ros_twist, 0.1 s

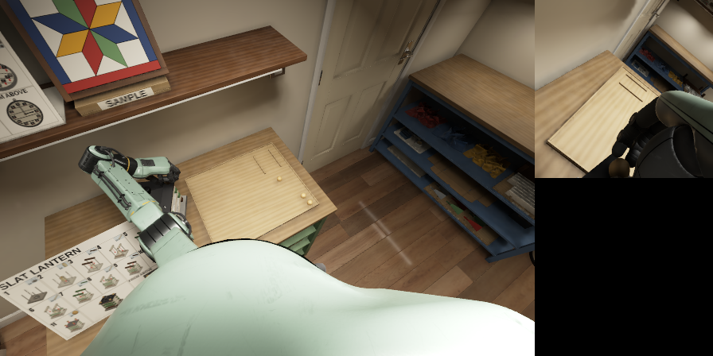R 686 201 192, 0 0 -100, 23 -97 0, 22, tips 19 35 148, 31 77 149, 8 76 149, -13 52 67. Base. Camera 97 -22 936, 52 -18 -83, -33 -95 0

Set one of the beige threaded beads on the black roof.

twist: {linear: {x: -0.004, y: 0.004, z: 0.001}, angular: {x: 0.00, y: 0.02, z: 1.33}}
gripper: {position: 0.022}
thumb: {thumb_x: 0.000, thumb_y: 0.000, thumb_z: 0.000}
index: {index_x: 0.000, index_y: -0.016, index_z: 0.000}
middle: {middle_x: 0.000, middle_y: 0.000, middle_z: 0.000}
ring: {ring_x: 0.000, ring_y: 0.000, ring_z: 0.000}
cmd_vel: {linear: {x: 0.000, y: 0.000}, angular: {z: 0.00}}
